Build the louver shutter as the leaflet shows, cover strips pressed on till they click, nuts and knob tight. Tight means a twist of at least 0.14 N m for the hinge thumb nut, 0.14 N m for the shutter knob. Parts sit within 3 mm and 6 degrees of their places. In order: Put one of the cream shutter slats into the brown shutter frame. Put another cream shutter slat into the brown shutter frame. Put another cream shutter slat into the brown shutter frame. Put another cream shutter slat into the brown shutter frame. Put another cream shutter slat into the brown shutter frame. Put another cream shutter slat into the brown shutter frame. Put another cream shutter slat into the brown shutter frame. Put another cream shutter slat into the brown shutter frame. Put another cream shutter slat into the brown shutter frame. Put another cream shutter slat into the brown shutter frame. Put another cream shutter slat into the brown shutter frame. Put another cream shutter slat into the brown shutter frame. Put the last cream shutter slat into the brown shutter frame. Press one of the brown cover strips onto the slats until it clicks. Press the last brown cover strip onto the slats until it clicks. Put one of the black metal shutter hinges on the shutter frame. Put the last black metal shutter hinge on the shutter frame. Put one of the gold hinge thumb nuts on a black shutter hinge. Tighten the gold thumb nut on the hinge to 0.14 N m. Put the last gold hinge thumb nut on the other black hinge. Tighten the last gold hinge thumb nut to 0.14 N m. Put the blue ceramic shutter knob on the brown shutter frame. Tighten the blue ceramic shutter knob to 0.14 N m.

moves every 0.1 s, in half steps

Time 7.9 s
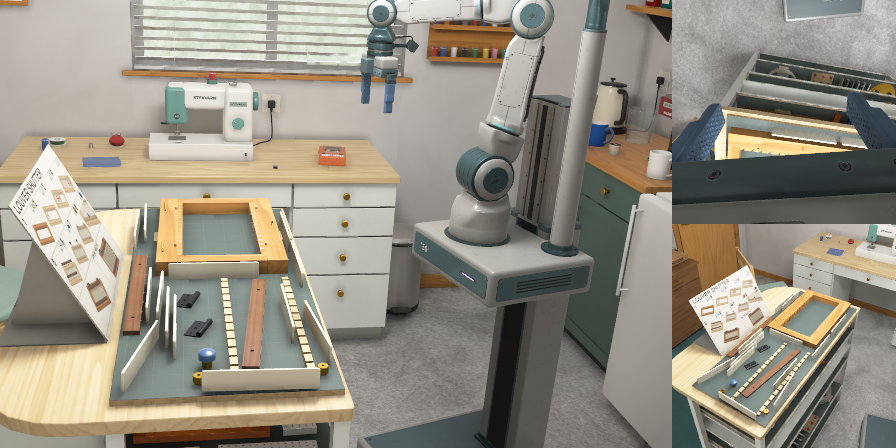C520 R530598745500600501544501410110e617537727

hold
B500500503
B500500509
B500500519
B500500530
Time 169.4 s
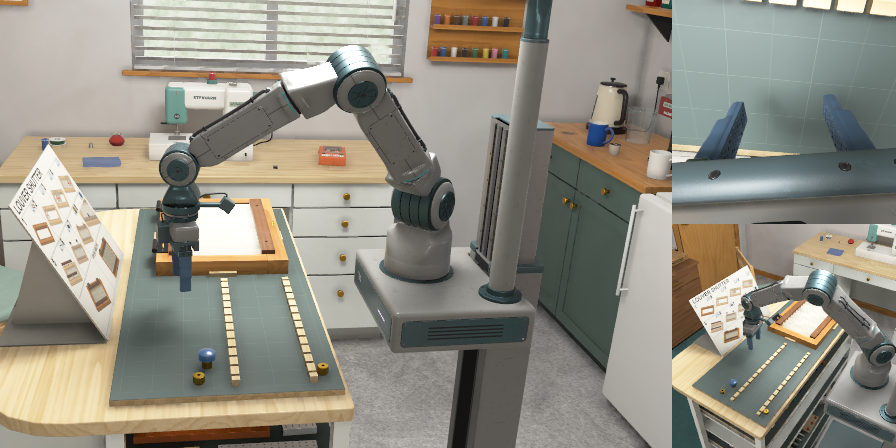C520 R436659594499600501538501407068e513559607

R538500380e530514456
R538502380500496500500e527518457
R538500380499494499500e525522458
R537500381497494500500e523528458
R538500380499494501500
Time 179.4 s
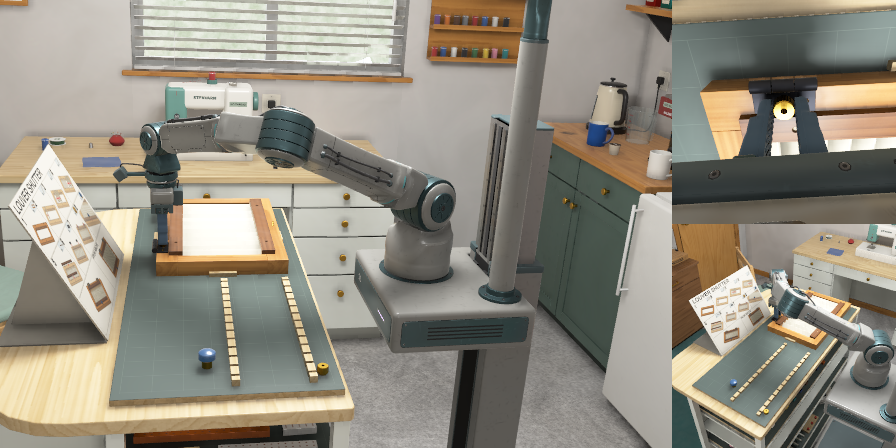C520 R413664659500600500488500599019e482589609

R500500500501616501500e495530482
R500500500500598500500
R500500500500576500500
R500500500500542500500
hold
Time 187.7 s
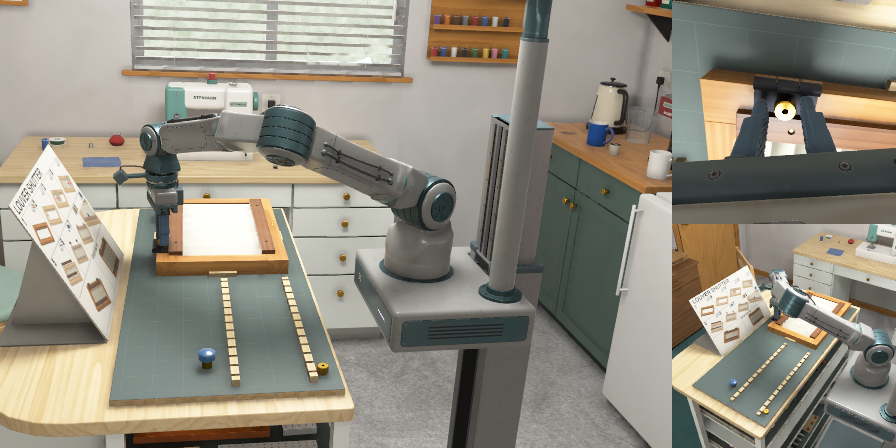C520 R413664659500600500451500587028e483588610

R501500501500386500500
R500500500500384500500e505470521
R500500500500384500500
R500500500500384500500
R500498500500384500500e504472525
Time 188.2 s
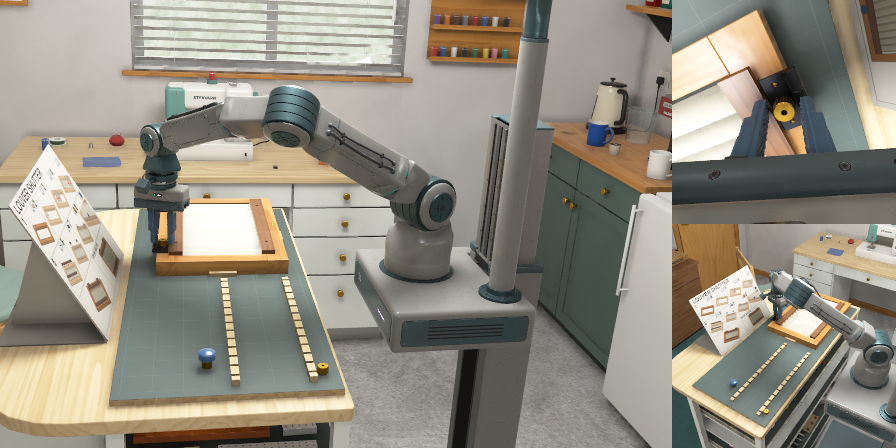C520 R413664659500600500400500503028e484580615

R501500501500384500500
R500500500500384500500
R500500500499384499500e504474531
R500498500499384499500
R500500500500386500500
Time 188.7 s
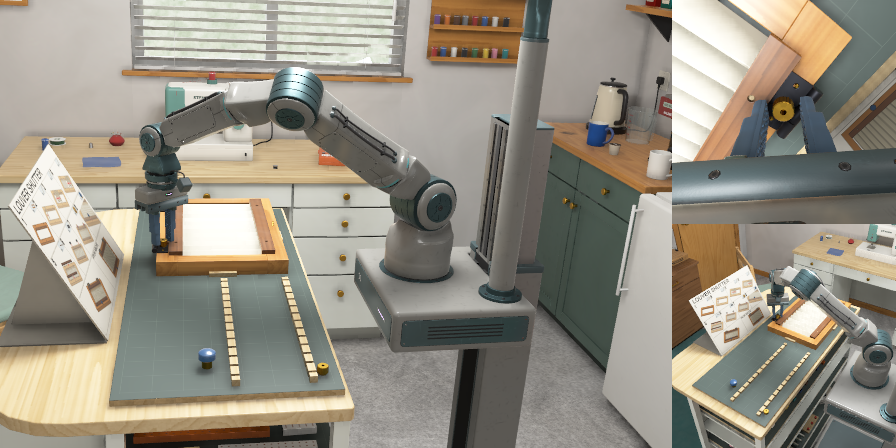C520 R413664659500600500438500422028e485573623

R500498500500386500500e505478530
R501500501500384500500
R500500500500384500500
R500500500500384500500
R500500503500384500500e503484532
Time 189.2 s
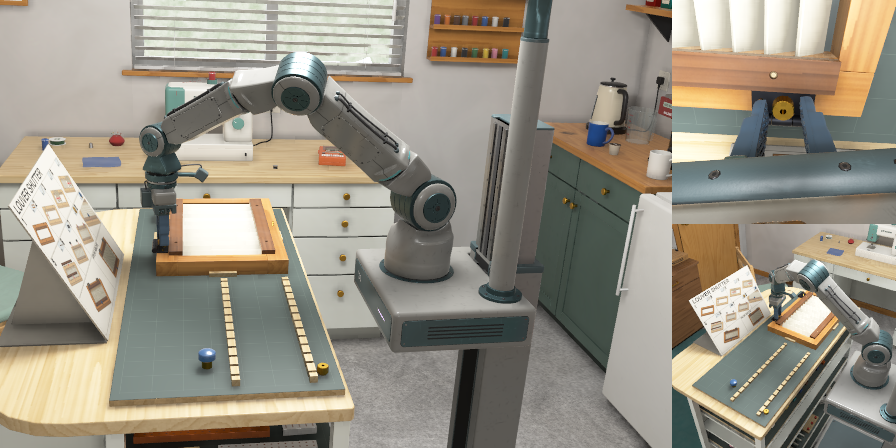C520 R413663659500600500544500410028e487567632

R500500500500384500500
R500500500500388500500
R500498500500406500500
R500500500500428500500e499494518
R500500500500460500500
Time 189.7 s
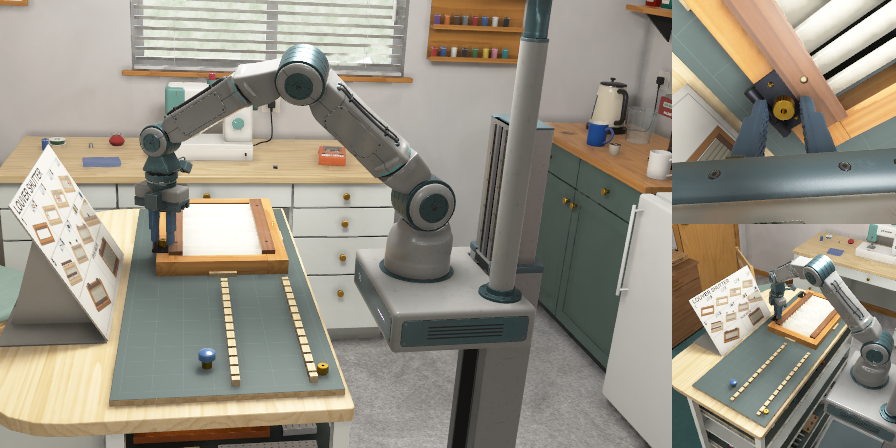C520 R413663659500600501594500467028e488564639

R500500500
hold
hold
R500500500500526500488
R500500500500554500500
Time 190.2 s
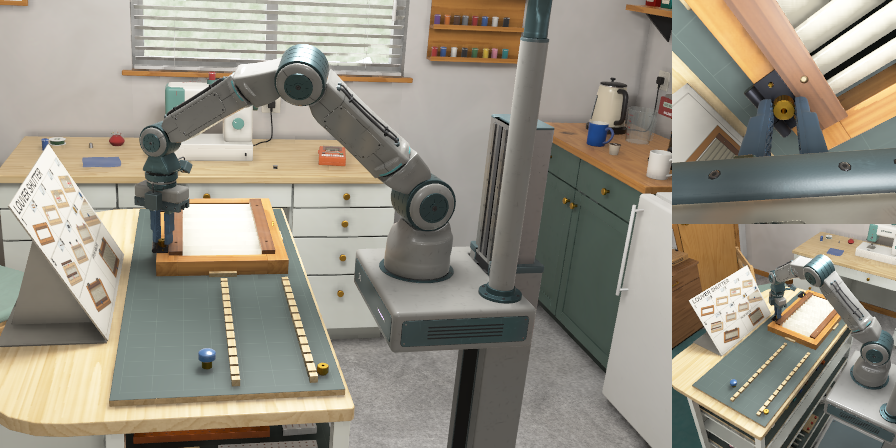C520 R412663659500600501593500462019e488564639

R500500500500584500500
R500500500500602500500e496514466
R500500500500612500500
R501500499500616500500
R501500499500616500500e496520463
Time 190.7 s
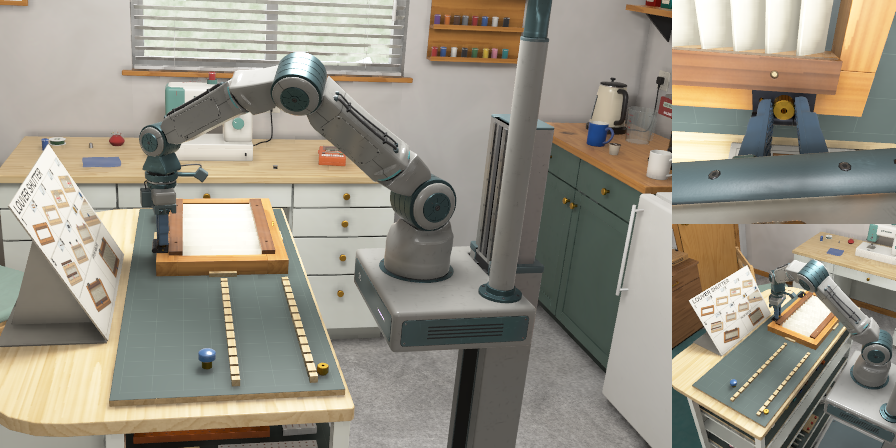C520 R412664659500600500535500406019e487567632

R501500499500616500500
R501500499500616500500
R500500500500616500500e495526465
R500500500500616500500
R500500500500616500500
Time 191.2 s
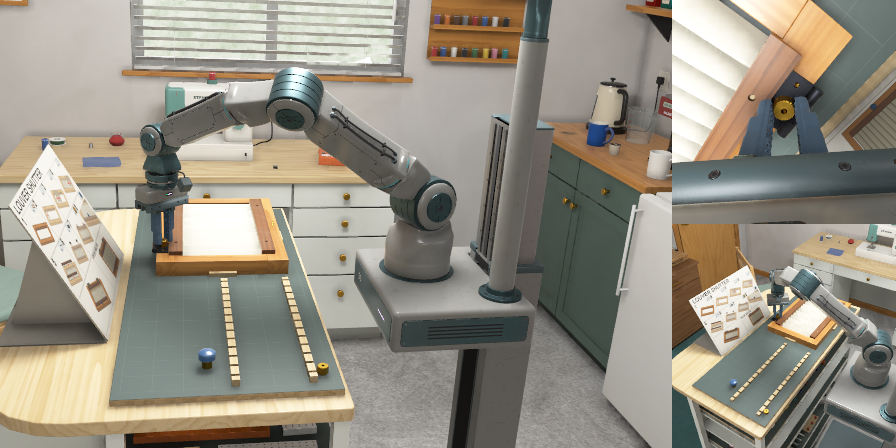C520 R413664659500600500430500429019e486573623

R500500500500616500500e495528468
R500500500500616500500
R500500500501614499500
R500500500500614500500e495532470
R500500500500616500500
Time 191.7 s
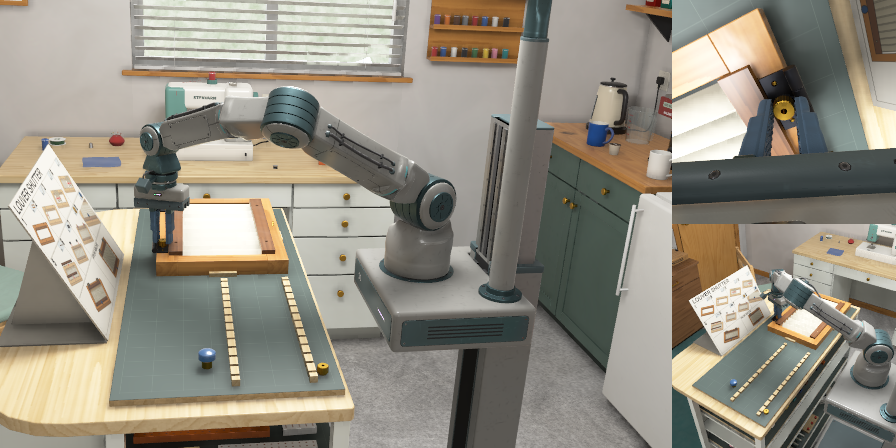C520 R413664659500600500403500523019e484580615

R501500499500616500500
R501500499501616499500
R501500499501616499500e495534476
R501500499500616500500
R501500499500616500500e495534479
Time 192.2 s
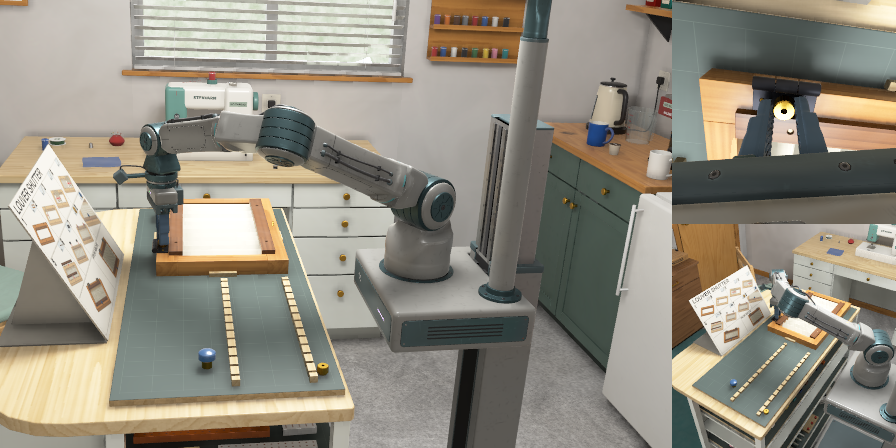C520 R413664659501600500460500592019e483588610

R501500499500616500500
R501500499501612499500
R501500499501596499500e495526487
R501500499500572500500
R501500499500540500500
